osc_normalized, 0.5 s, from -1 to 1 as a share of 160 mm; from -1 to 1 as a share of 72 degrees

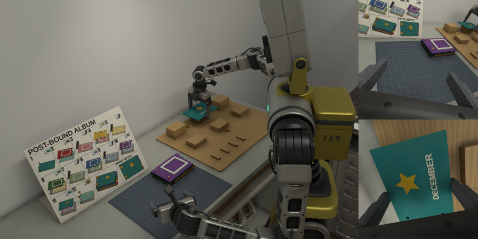R 439 -555 70, 8 -5 -100, -85 53 -9, 108. L 425 147 126, 50 -78 -37, -84 -54 0, 110. Base. Camera 134 1005 973, 22 -83 -51, -97 -21 -8

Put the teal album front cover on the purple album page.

[0.000, 0.006, 0.103, 0.000, 0.000, 0.000, -0.76, 0.000, 0.000, 0.000, 0.000, 0.000, 0.000, -1.00, 0.000, 0.000, 0.000]
